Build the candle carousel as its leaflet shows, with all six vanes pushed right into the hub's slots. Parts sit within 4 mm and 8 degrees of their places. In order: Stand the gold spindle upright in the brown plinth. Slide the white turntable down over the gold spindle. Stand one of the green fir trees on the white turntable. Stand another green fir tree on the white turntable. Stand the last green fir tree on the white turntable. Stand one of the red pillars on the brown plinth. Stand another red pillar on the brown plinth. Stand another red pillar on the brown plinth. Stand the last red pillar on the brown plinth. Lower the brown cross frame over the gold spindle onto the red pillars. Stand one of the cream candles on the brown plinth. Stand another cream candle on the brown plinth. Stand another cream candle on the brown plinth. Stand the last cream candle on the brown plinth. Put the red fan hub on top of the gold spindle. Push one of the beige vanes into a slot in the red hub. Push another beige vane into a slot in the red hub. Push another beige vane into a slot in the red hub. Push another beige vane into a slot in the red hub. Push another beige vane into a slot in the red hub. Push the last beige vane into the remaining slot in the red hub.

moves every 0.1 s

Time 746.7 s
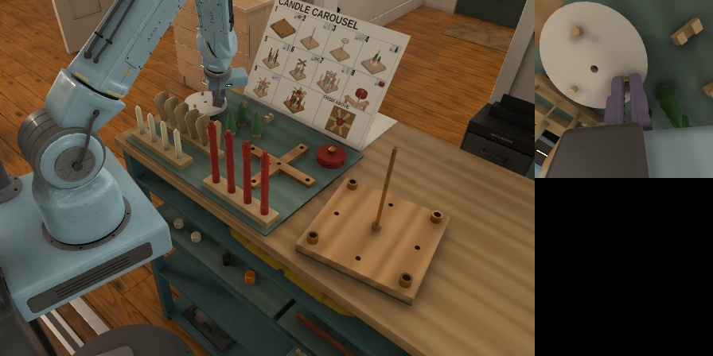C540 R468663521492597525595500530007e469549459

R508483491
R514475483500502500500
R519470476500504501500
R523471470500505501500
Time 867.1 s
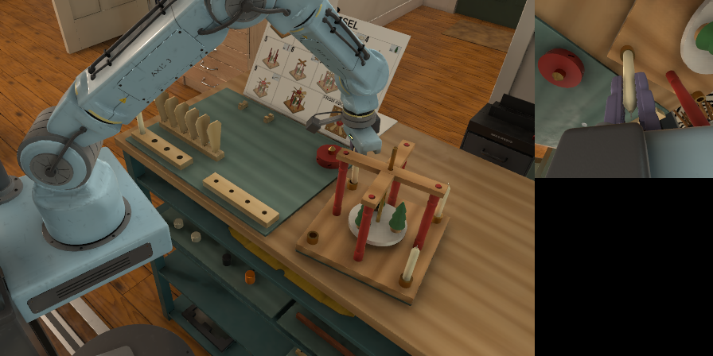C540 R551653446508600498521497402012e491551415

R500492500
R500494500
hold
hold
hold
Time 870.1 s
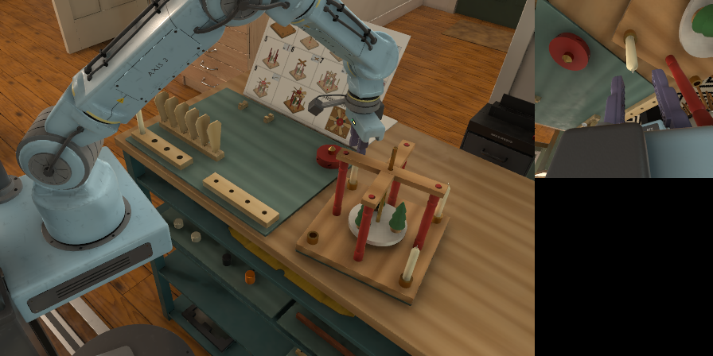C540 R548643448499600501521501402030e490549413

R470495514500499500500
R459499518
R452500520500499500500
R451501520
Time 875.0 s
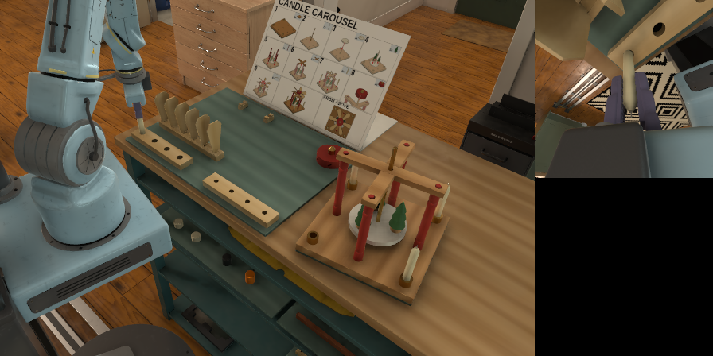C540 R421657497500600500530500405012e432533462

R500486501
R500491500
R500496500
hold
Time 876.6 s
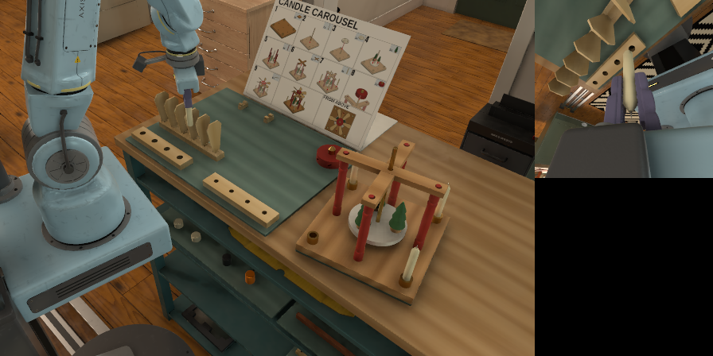C540 R460635473500600501526501403012e439521426

R541498468500501500500
R541501466
R540504465499501500500
R539505465
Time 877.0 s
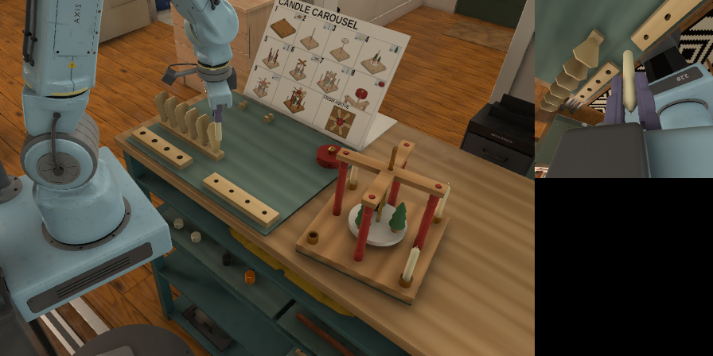C540 R477635459499600501524501403012e444521419

R539506464
R537507464500501499500e521506483
R536508463e522507482
R537509462
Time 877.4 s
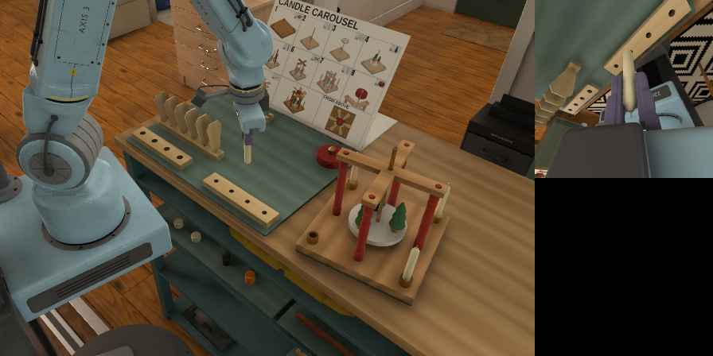C540 R494638442500600500523500403012e453524412

R535509463
R535509462500501500500
R534510461
R535511460
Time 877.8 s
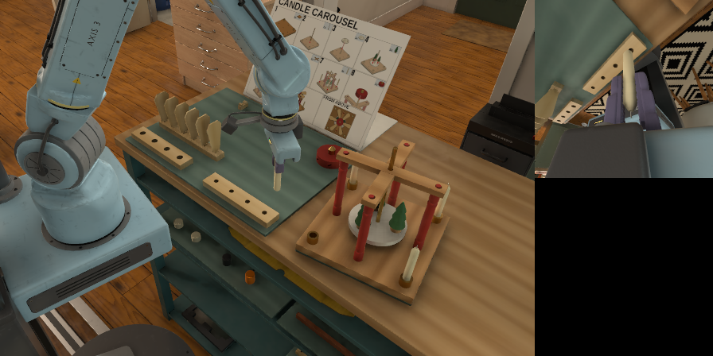C540 R508642427499600501523501403012e463528404

R533511462
R531513463
R526514467
R517513479
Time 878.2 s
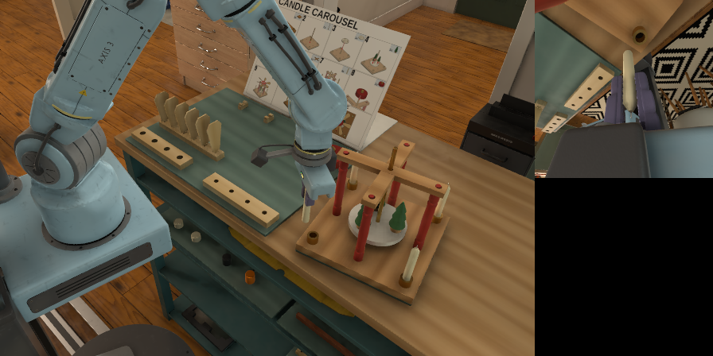C540 R523648409499600501523501403012e472535396

R509510489
R504506496
R501502499
hold
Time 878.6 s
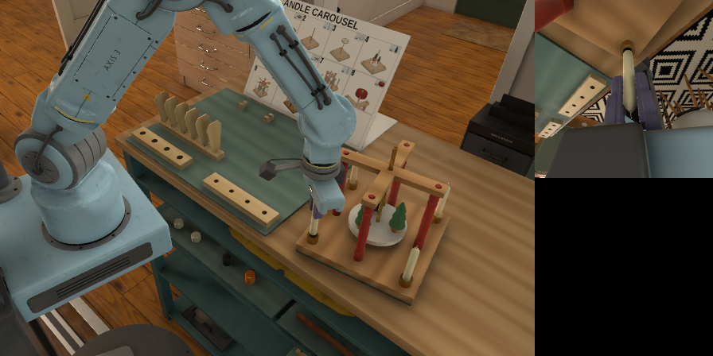C540 R526651406499600500522501403012e475537394

hold
R500501500500501500500
R499502500
R499504501
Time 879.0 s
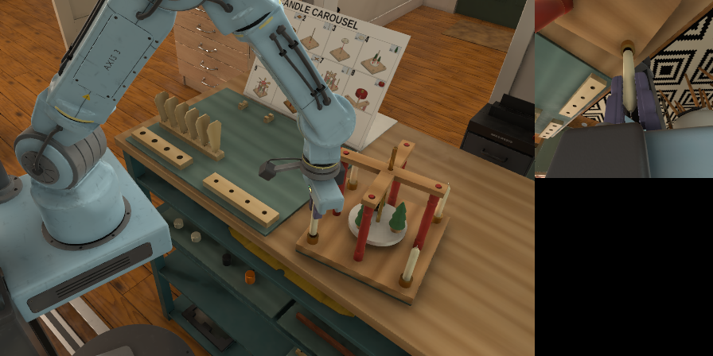C540 R525651406500600500522500402012e475537394

R500505501
R500507500
R500508499
R500512499
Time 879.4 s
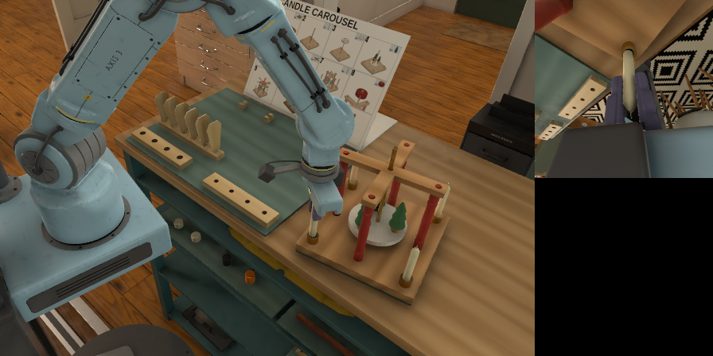C540 R525653406500600500522500402012e476538394

R500515499
R500512501500500500500
hold
hold
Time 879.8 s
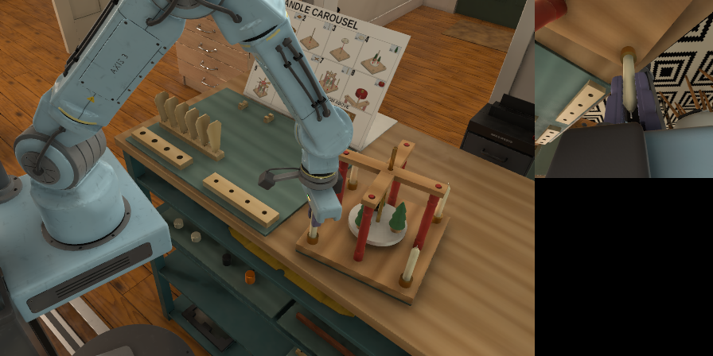C540 R525657406500600500522500402012e479540395

hold
R500501500500500500510
hold
hold
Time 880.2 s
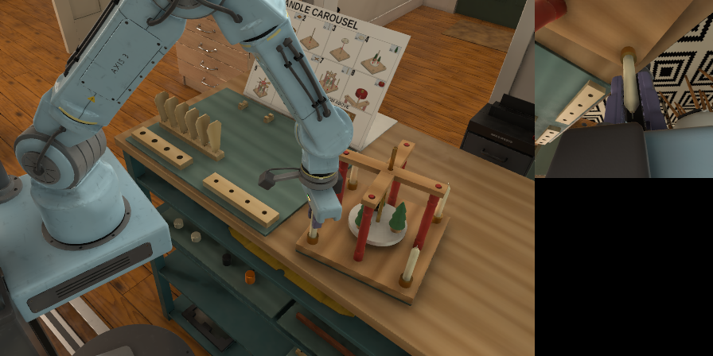C540 R525657406500600500522500402021e479540395

hold
R499493501
R499482502e488491497
R499473504500500500511
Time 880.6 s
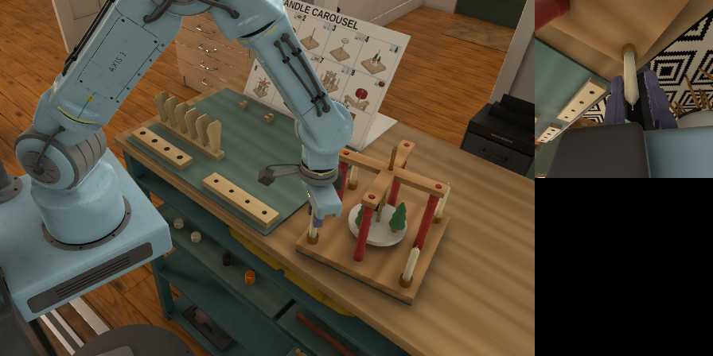C540 R525653406500600500522500402022e476538394

R500468504
R500471512
R499479525500499500500
R499488538500498500500
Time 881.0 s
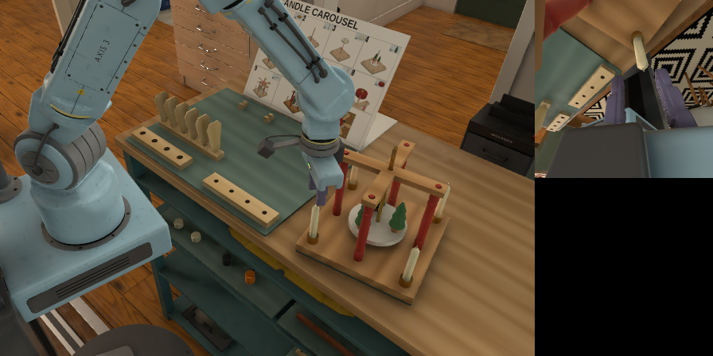C540 R525641412500600500522500402033e469533397

R500493547500498500500
R501496552500498500500
R503499553500497500500
R506505551500497500500
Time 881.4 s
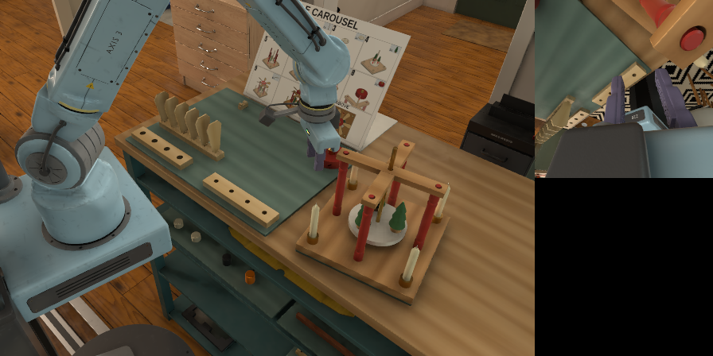C540 R525639434500600500526500403033e471533408

R510511549501497500500
R514517547
R518521544500498500500e527525524
R520523543
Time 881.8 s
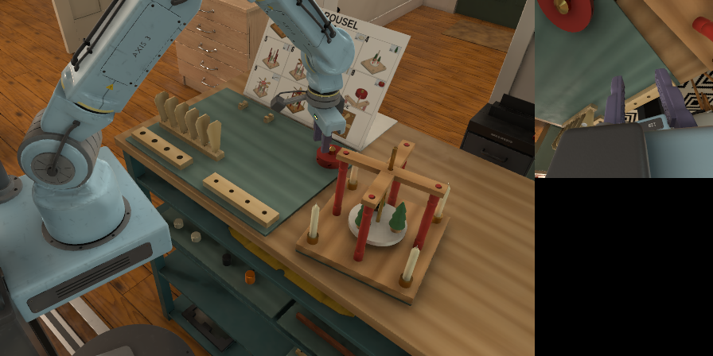C540 R531646455500600500529500404033e481542419

R521524542
R518525541
R515525536
R511522528500499500500
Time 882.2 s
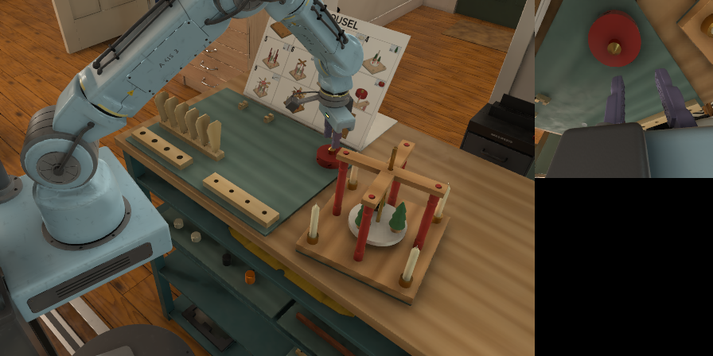C540 R539657473500600500529500404033e491555432

R506517517
R502510507
R501504502501500499500
hold
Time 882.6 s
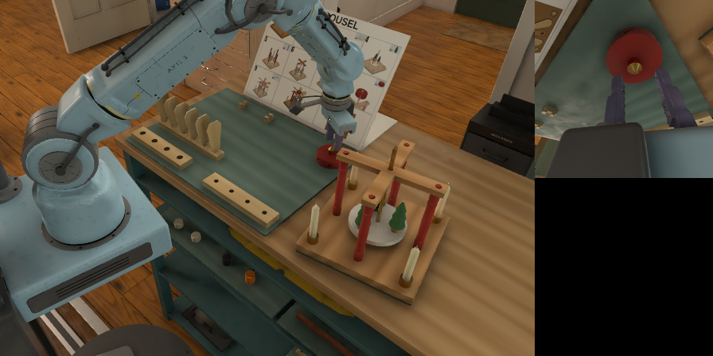C540 R541662478500600500530500405033e494560435

hold
hold
hold
R500508500
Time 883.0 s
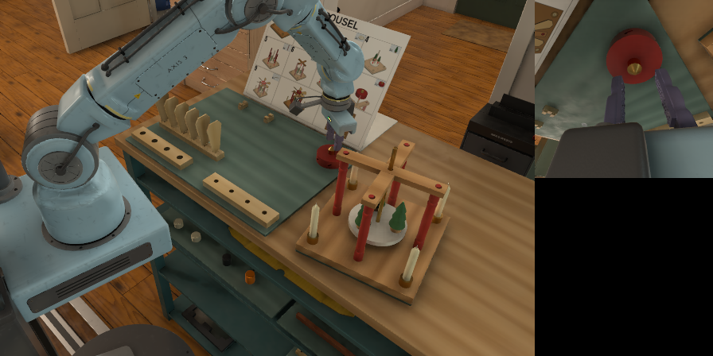C540 R541662478500600501530501405033e494560435

R500516499
R500517498
R500513497
R501506498
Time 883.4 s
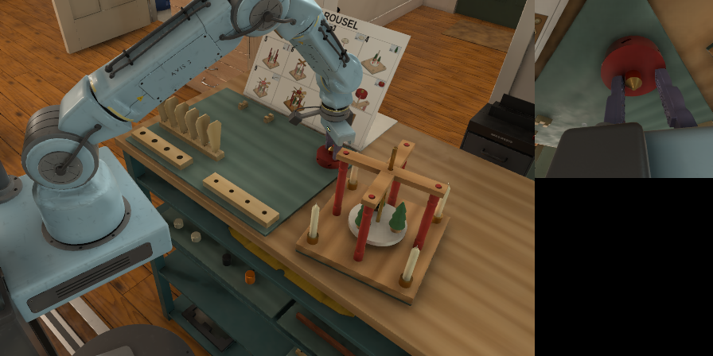C540 R541669477500600501530501405033e496563436

R501502499
hold
R500500500500500500466
hold
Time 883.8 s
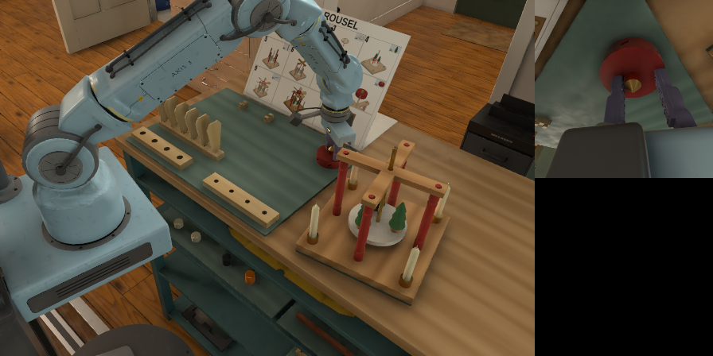C540 R542669477500600501530501405030e496564436

hold
hold
hold
hold
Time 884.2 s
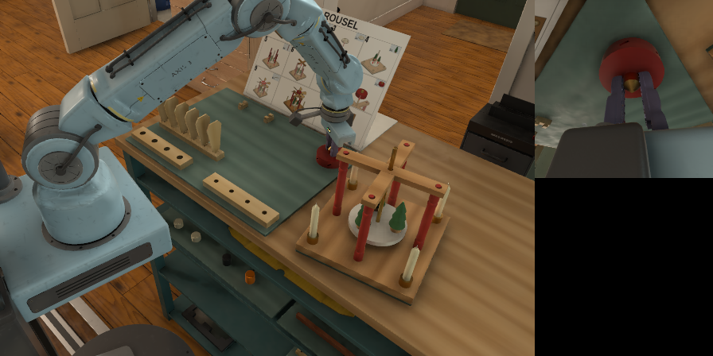C540 R542669477500600501530501405017e496564436

R500499500
R500495500
R500489500
R500484500
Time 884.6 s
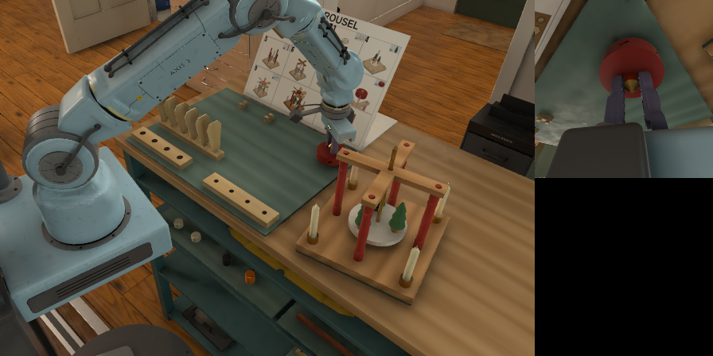C540 R542666477500600501530501405016e495562436

R500482500
R500486500
R500491500
R500495500
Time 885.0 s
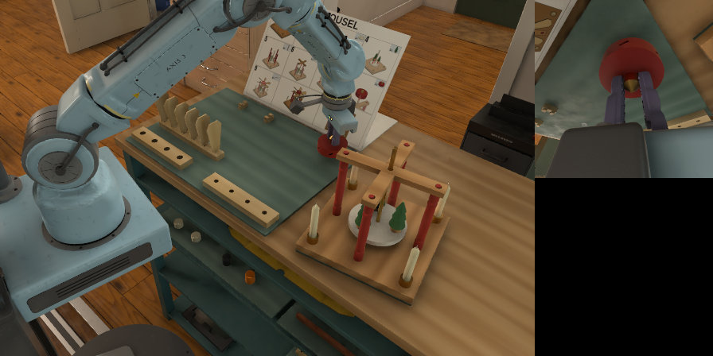C540 R542661477500600501530501405016e493559435

hold
hold
hold
R502493495
R503483489500499500500
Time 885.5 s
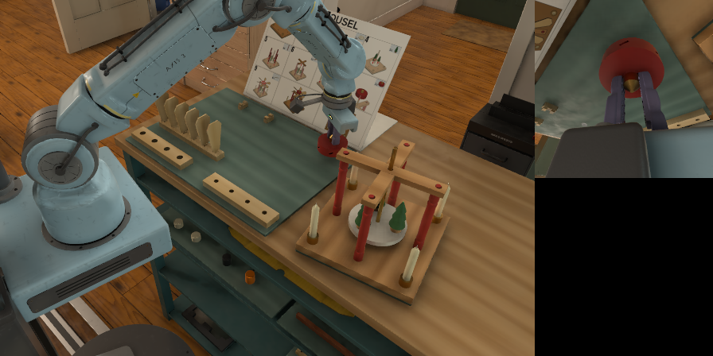C540 R542659476500600501530501405016e493558434

R503472481500497500500e493484480
R504464473500496500500
R505460469500496501500
R505458468500497501500
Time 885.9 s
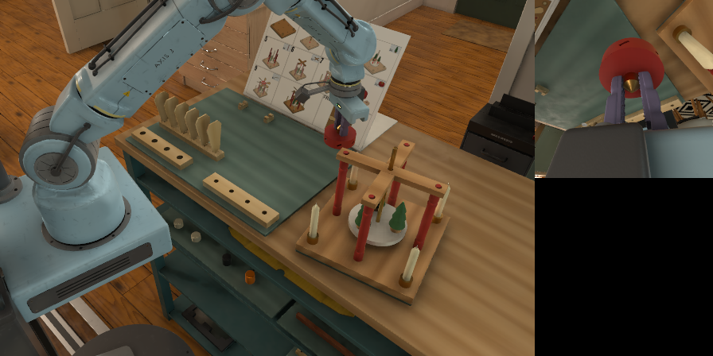C540 R544644465500600501535501406016e488549424

R506458467500497500500
R507459466500497500500
R510460464500498500500
R511462463500498500500
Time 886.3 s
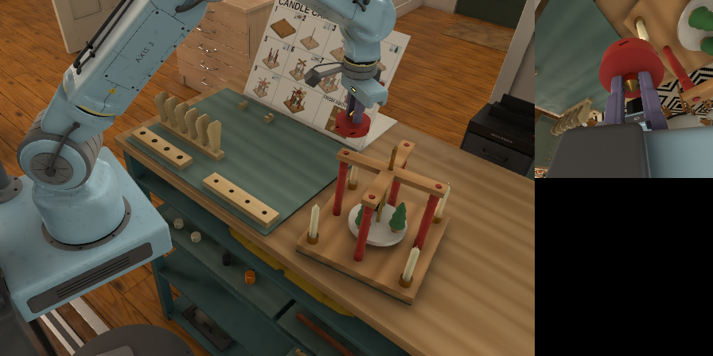C540 R547626450500600501539501408016e481541414

R512464461499497500500
R513467460499497500500
R514471457500498500500
R514477455500498500500
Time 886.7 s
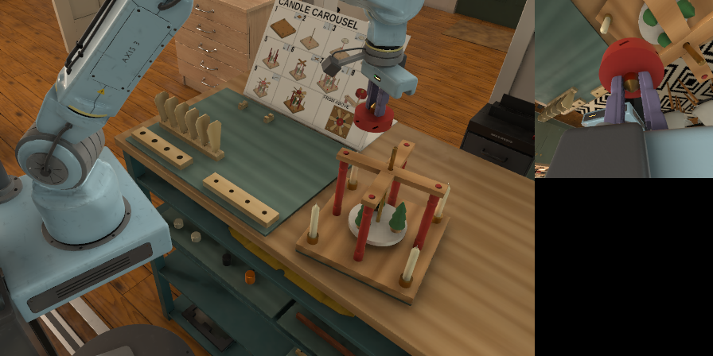C540 R552611432500600500543500410016e478538407

R514486455500498500500e503503479
R513497460500498500500
R509505471
R504508485500499500500
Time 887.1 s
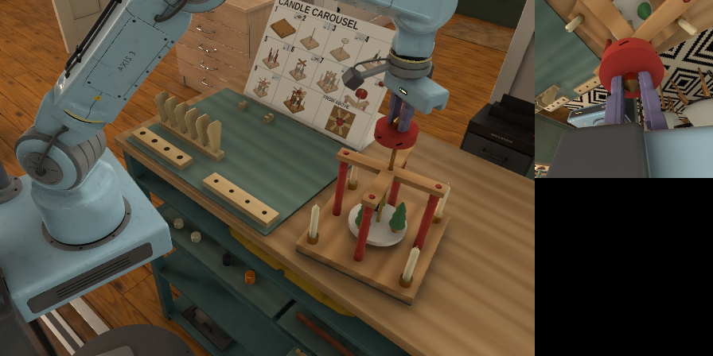C540 R557609415500600501545500411016e479540399

R501507495
hold
R500500500
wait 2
R500501500
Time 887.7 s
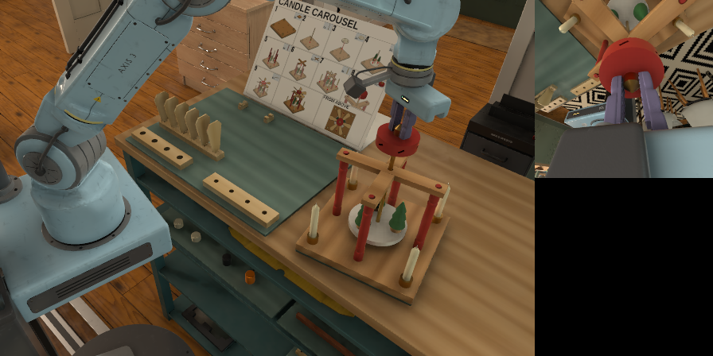C540 R558610414500600500546500411016e480540398

R500503500
R500504500
R500505500
R500507500
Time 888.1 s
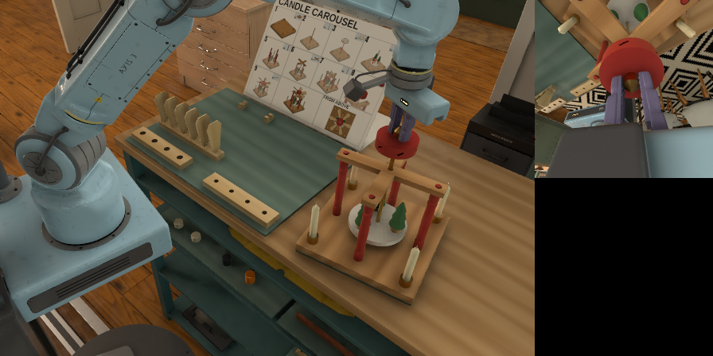C540 R557612414500600501546500411016e480541398

R500509500
R500510500
R500510500
R500506500
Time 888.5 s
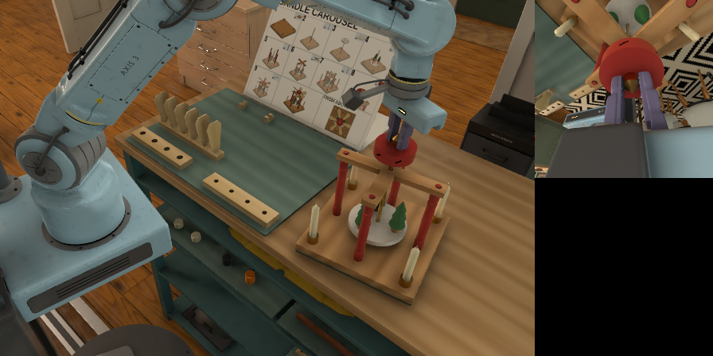C540 R558616414500600501546500411016e481542398

hold
hold
R500501500500500500510
hold
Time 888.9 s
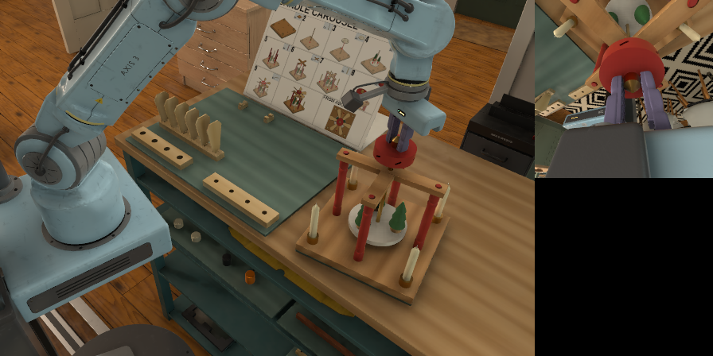C540 R557617414500600500546500411023e481542398

hold
hold
R500494501
R499484502
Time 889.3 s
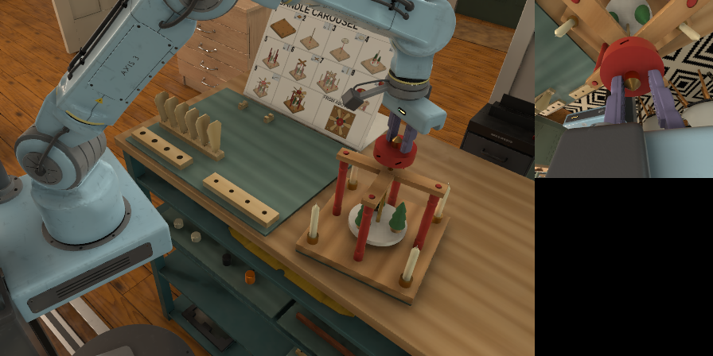C540 R557615414500600501546500411027e481541398

R496479504500500500492
R493482506499499500500
R486490512499497501500
R476497520499495502500
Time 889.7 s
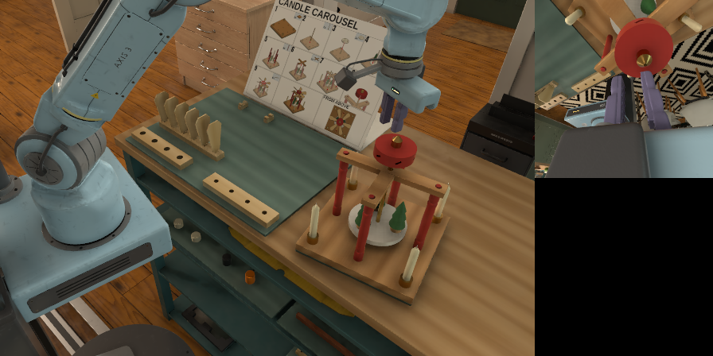C540 R554609417500600500547500412019e477538400

R467503526498493502500
R463509529497491502500
R461515529497490503500e485489509
R462518528497490503500e488492508
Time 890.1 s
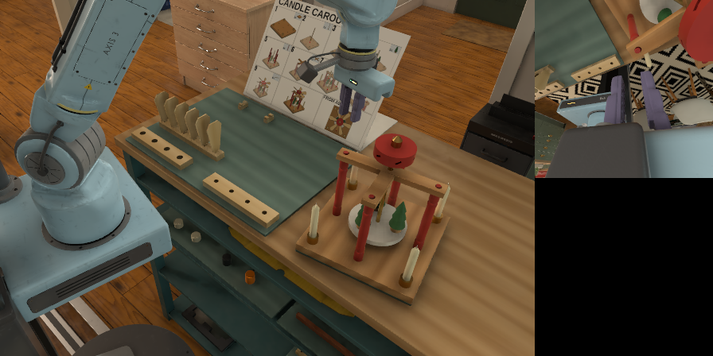C540 R536614431496600495560498420019e469532405

R463519526497491503500
R461521528498492503500
R462520527499494502500
R463519526499495501500
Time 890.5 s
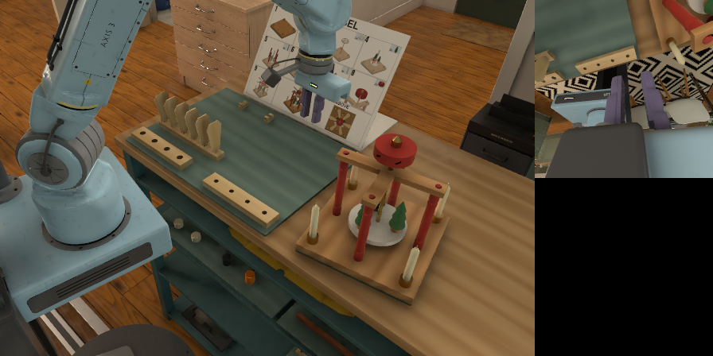C540 R520623443494599491568498427019e465529410

R462518528499496501500
R461518528499497501500
R461518527499497501500
R461517527
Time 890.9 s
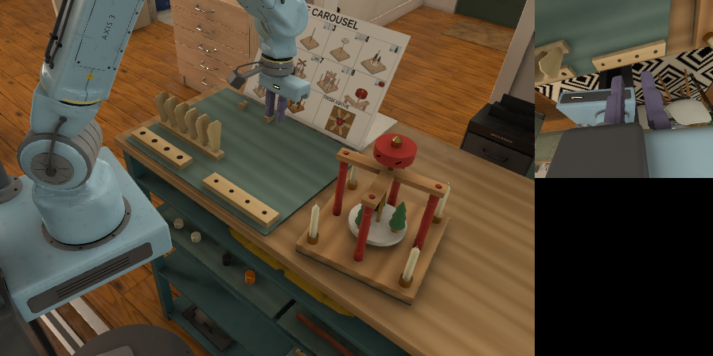C540 R505630454493599489572498430019e461528416

R462516528500499501500
R462516528500498501500
R461517528e501503518
R461517529e501504520
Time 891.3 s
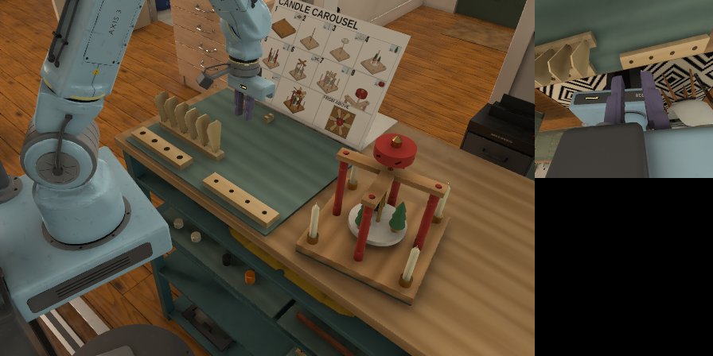C540 R488638466492599489573498432019e461528424

R463517527500500500500e501506522
R465518525
R473515519
R483512512
